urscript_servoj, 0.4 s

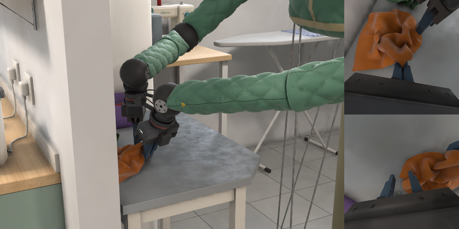R joints 45 19 -69 86 49 -89 -103, 738 28 38, -1 0 -100, 30 95 0, 36. L joints 42 45 -70 97 66 -50 -23, 737 156 39, 19 -47 -86, -93 -38 0, 3. Torso joints 891. Base. Camera 1019 1442 560, -25 -92 -30, -96 27 -2
servoj([0.7924, 0.3355, -1.2094, 1.4998, 0.8498, -1.5575, -1.8014]) # right
rq_move(172) # right
servoj([0.7304, 0.7869, -1.2224, 1.6982, 1.1595, -0.8678, -0.4030]) # left
rq_move(248) # left
set_torso([0.891])
set_base([0.000, 0.000, 0.0000])

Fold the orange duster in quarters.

servoj([0.8244, 0.3374, -1.2663, 1.4785, 0.8719, -1.5182, -2.0434]) # right
rq_move(243) # left
